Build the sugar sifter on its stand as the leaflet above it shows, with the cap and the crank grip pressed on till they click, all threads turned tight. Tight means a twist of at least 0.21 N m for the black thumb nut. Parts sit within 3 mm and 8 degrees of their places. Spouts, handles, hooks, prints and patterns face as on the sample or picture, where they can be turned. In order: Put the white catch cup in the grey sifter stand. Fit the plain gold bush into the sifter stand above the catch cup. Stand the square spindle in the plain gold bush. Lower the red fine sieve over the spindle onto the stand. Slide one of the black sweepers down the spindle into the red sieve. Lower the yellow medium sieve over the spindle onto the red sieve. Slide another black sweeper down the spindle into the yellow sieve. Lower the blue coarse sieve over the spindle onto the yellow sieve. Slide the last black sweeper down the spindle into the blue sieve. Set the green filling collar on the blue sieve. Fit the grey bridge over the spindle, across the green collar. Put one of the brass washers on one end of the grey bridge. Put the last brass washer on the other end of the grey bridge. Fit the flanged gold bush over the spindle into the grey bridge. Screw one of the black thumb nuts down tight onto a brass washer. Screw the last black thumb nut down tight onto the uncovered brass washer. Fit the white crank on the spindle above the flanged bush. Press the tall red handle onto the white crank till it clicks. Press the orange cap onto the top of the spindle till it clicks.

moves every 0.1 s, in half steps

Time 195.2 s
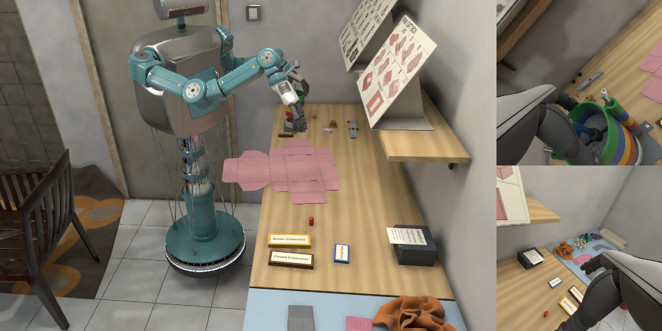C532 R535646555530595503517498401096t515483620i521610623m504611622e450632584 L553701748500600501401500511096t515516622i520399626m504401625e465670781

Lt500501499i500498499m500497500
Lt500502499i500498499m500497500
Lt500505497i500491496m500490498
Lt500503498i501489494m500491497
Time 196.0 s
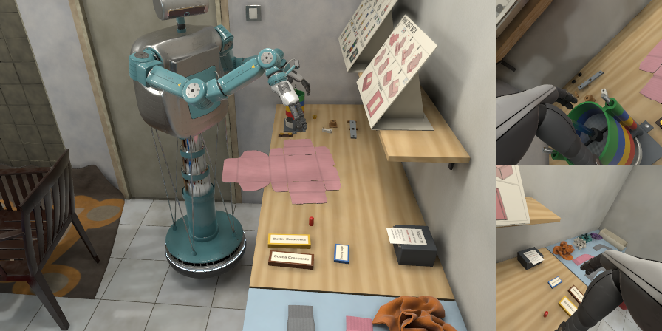C532 R535646555530595503517498401096t515483620i521610623m504611622e450632584 L553701748500600501401500511096t515517621i521388620m504389622e465670781

L500492500
L500478500
L500458500
L500438500
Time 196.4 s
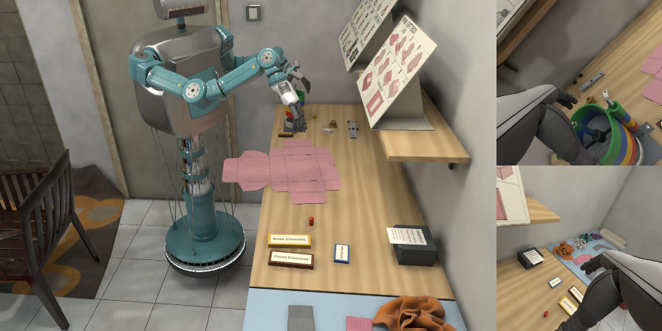C532 R535646555530595503517498401096t515483620i521610623m504611622e450632584 L553696748500600501401500511096t515517620i521389621m504389622e466669782

L500434500
L500448500
L500468500
L500484500
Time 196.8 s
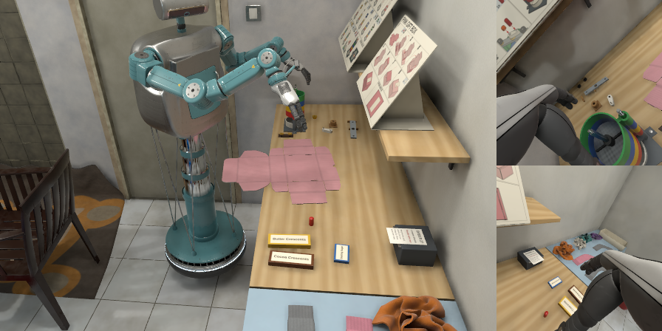C532 R535646555530595503517498401096t515483620i521610623m504611622e450632584 L553685748500600501401500511096t515517620i521389621m504389622e471666784

hold
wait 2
Lm501501500
Lt500499501i498502501m500515501
Lt500497502i496504502m500546490
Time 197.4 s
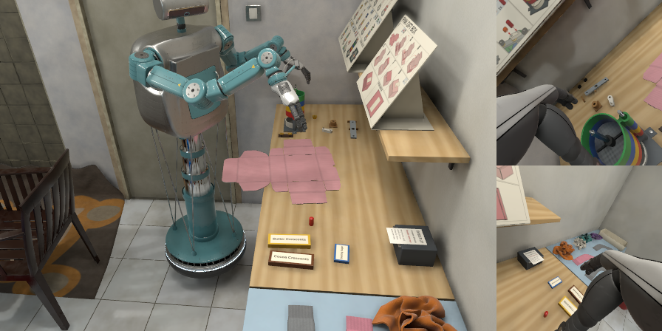C532 R535646555530595503517498401096t515483620i521610623m504611622e450632584 L553685748500600501401500511096t515518620i521389621m504393623e471665784

Lt500495502i495505502m501560467
Lt500495502i496504502m503546454
hold
Lt500499501m501505484
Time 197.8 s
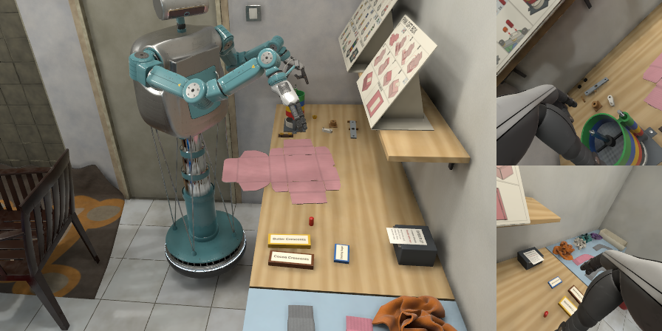C532 R535646555530595503517498401096t515483620i521610623m504611622e450632584 L553685748500600501401500511073t515512623i516394623m506455580e471665784

Lm500501494
hold
L500490500t500489502i500505502
L500472500i500511502
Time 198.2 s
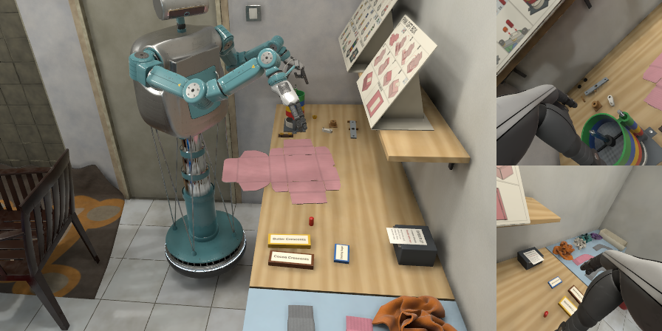C532 R535646555530595503517498401096t515483620i521610623m504611622e450632584 L553684748500600501401500511069t515510624i515396624m506456574e471665784

L500456498t500489500i500511501
L500452498t500492498i500512497
L500462500t500491492i500510491
Lt500488486i500512484
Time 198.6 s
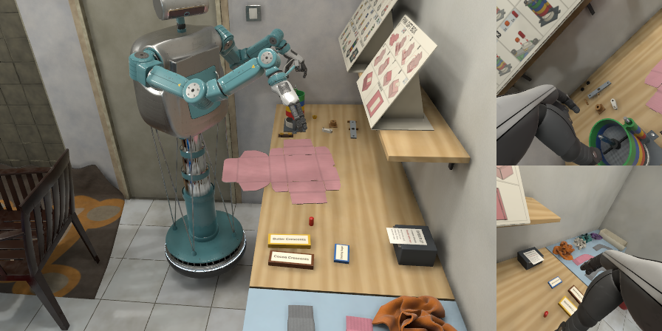C532 R535646555530595503517498401096t515483620i521610623m504611622e450632584 L553675748500600501401500511045t515495622i515413622m506456574e476663785

Lt501489485i501511486
L500500500t500492490i500503493
Lt500495495i500503497
Li500502499
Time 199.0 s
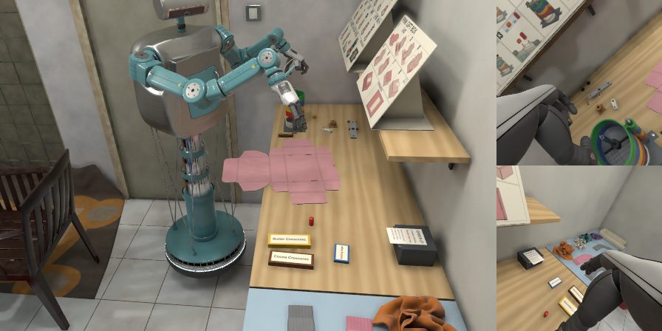C532 R535646555530595503517498401096t515483620i521610623m504611622e450632584 L553675748500600501401500511029t516483608i516422609m506456574e476662785

Lt500499499i500502498 B500501499
Li500501500 B499502492
Lt500499500i500501500 B499505479
B498508465
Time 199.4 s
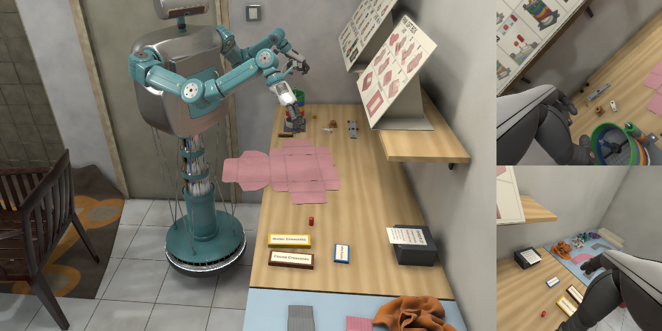C532 R532646553530595503514498401096t515483620i521610623m504611622e447632584 L555675745500600501401500514026t516482607i516425608m506456574e479662785

B498511452
B498514442
B497516434
B497517429
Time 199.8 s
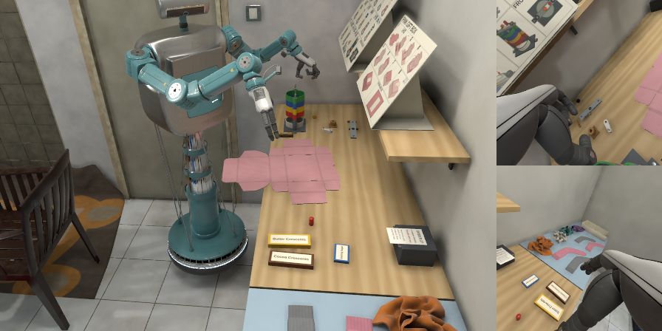C532 R511646541530595497497498400096t515483620i521610623m504611622e433632586 L567675726500600501405500531026t516481607i516425608m506456574e499662778

B497517428
B497517430
B497515435
B498513443
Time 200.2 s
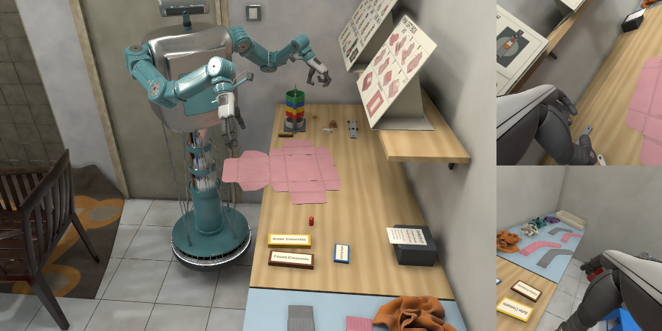C532 R482646531529595491476498403096t515483620i521610623m504611622e415632592 L576675700500600501414500550026t516481607i516425608m506456574e521662765

B498511454
B498508467
B499504481
hold
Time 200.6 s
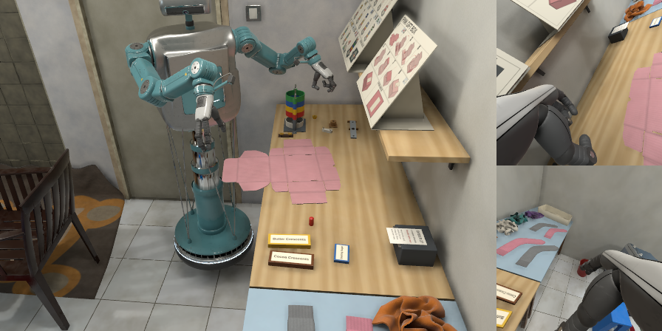C532 R467646528528595488465498406096t515483620i521610623m504611622e407632596 L578675686501600501419500559026t516481607i516425608m506456574e530662757

hold
hold
hold
hold
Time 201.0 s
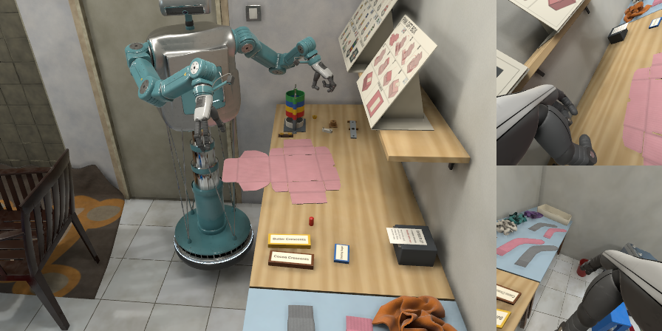C532 R467646528528595488465498406096t515483620i521610623m504611622e407632596 L578675686501600501419500559026t516481607i516425608m506456574e530662757

hold
L512514499500496500500
L528534499500492500500
L548558498498484500500
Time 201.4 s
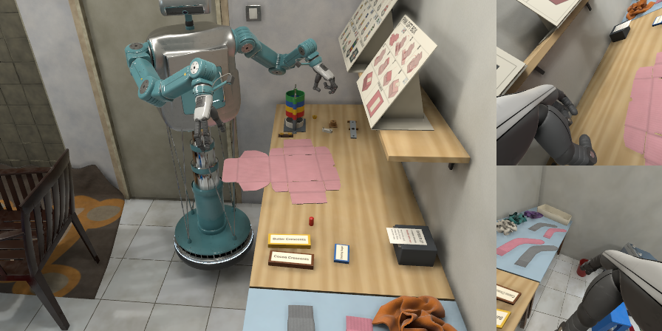C532 R467646528528595488465498406096t515483620i521610623m504611622e407632596 L581678686501600501418500557026t516481607i516425608m506456574e530663756

L564576497498478500500
L574588495498476500500
L576590495500476500500
L576592497500476500500
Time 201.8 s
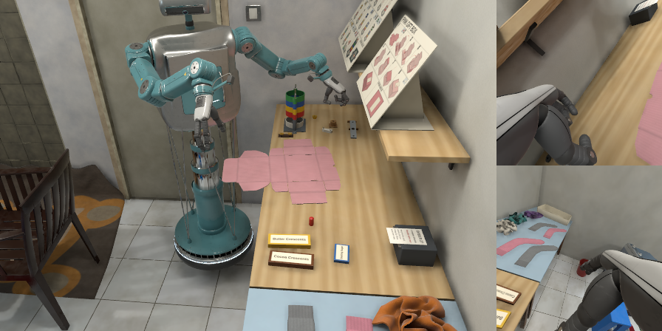C532 R467646528528595488465498406096t515483620i521610623m504611622e407632596 L595695685500600500410500543026t516481607i516425608m506456574e531667752

L574590501498476500500
L569588515498474500500
L565586533498474498500
L558578555498478498500
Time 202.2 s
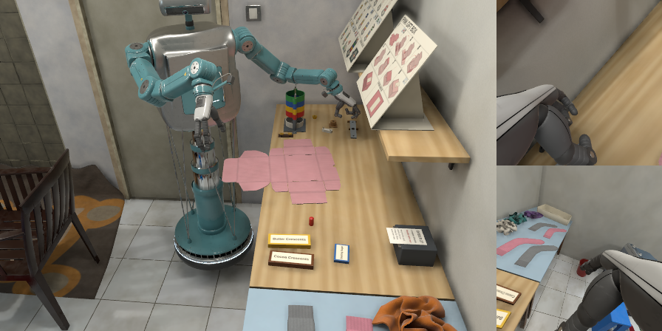C532 R467646528528595488465498406096t515483620i521610623m504611622e407632596 L610714689499600499403499526026t516481607i516425608m506456574e533670744

L553570574498482498500
L550558588
L548550596500496500500
L548542598
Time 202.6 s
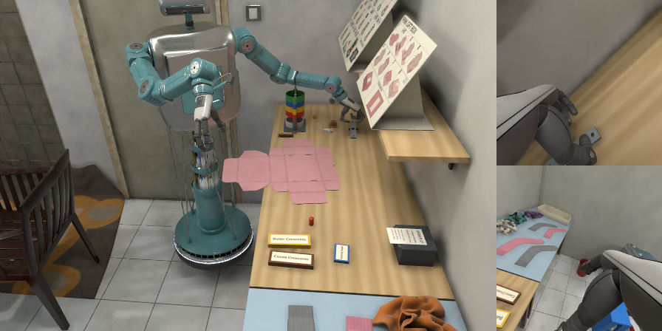C532 R467646528528595488465498406096t515483620i521610623m504611622e407632596 L620726706499600498402499518026t516481607i516425608m506456574e533670745

L544540594
L535530574
L526520549
L513510525
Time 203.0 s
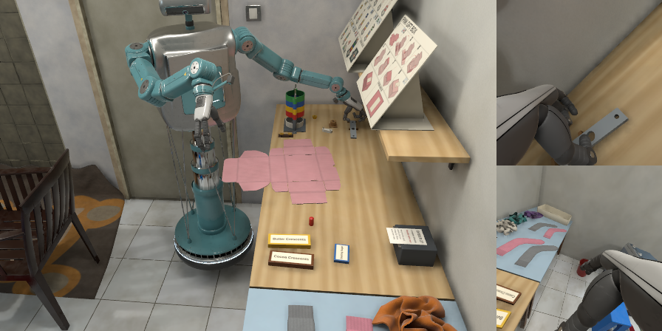C532 R467646528528595488465498406096t515483620i521610623m504611622e407632596 L628733722499600498402499518026t516481607i516425608m506456574e537666745

hold
hold
L500500500
hold
L500510502
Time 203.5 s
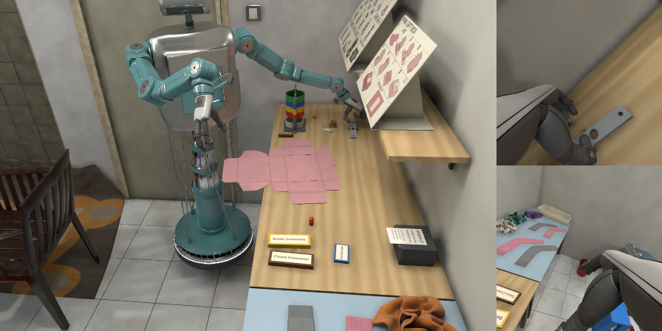C532 R467646528528595488465498406096t515483620i521610623m504611622e407632596 L628733723499600498402500518026t516481607i516425608m506456574e537666744

L500528502
L498544504500498498500
L498550504
L500546504
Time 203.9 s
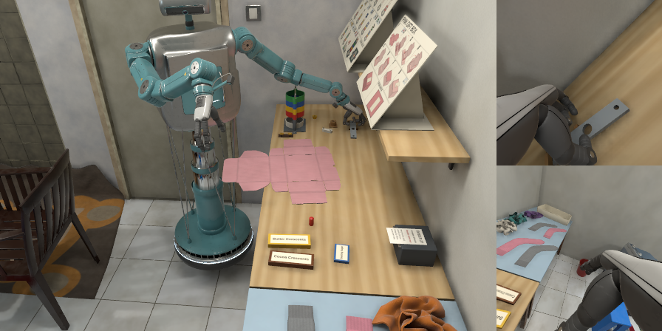C532 R467646528528595488465498406096t515483620i521610623m504611622e407632596 L628741724500600498402500517026t516481607i516425608m506456574e538668740

L502536502
L502524500502500500500
hold
hold
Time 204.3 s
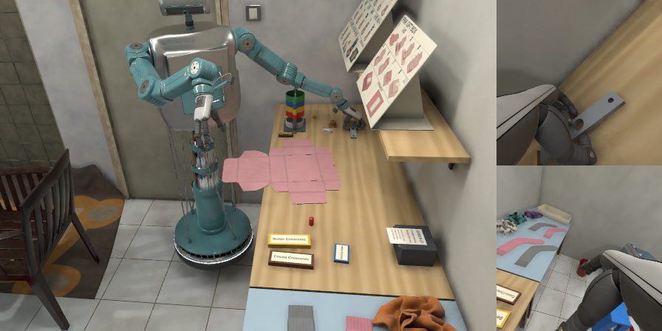C532 R467646528528595488465498406096t515483620i521610623m504611622e407632596 L628747724500600499402500517026t516481607i516425608m506456574e540668736

hold
Lt501498500i501503500
Lt501496500i501505500
Li501505500
Lt500497500i500505500
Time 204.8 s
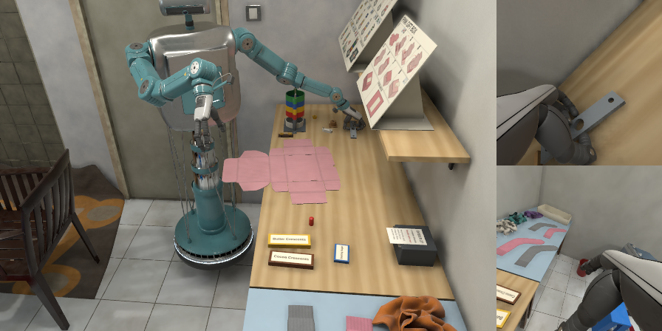C532 R467646528528595488465498406096t515483620i521610623m504611622e407632596 L628747724500600499402500517020t517478607i517430608m506456574e540668736

Li500505500
Lt500497499i500505500
Lt501497499i501505500
Lt500500499i500502499
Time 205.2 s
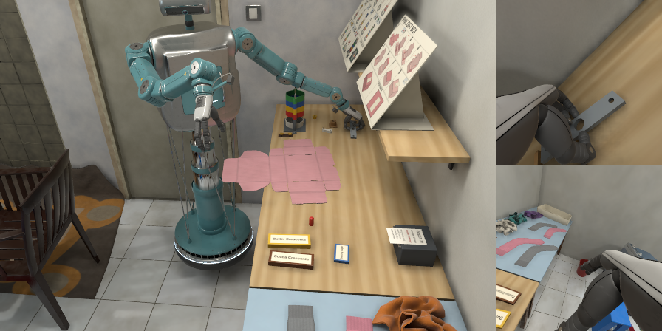C532 R467646528528595488465498406096t515483620i521610623m504611622e407632596 L628747724500600499402500517016t517476607i517434608m506456574e540668736

Lt500496498i501505497m500500498
Lt500492497i501508496m500500497
Lt501491497m500500497
Lt501490497i502511496m500500497
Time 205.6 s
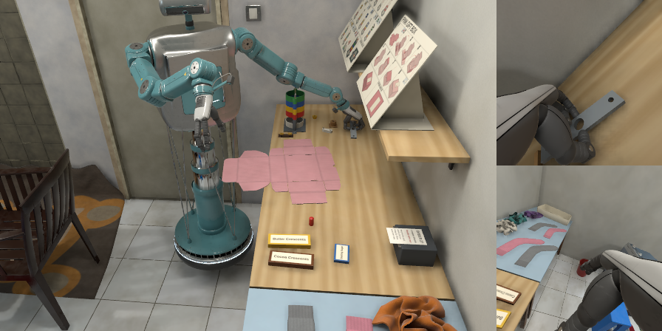C532 R467646528528595488465498406096t515483620i521610623m504611622e407632596 L628747724500600499402500517015t517475606i517434608m506456571e540668736

Lm500500497
Lm500500497
Li502511495m500500497
hold
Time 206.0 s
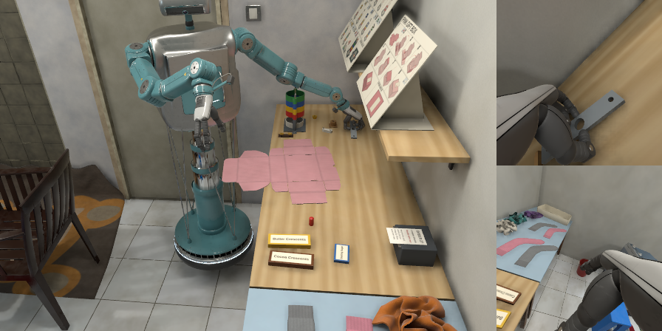C532 R467646528528595488465498406096t515483620i521610623m504611622e407632596 L628746724500600499402500517015t518475607i518434608m506456567e540668736

R498500508 L498492500m500500497
R491500522 L496476498
R480500543 L491454488498504500500m500500497
R471500563e450530490 L481434469498510500500
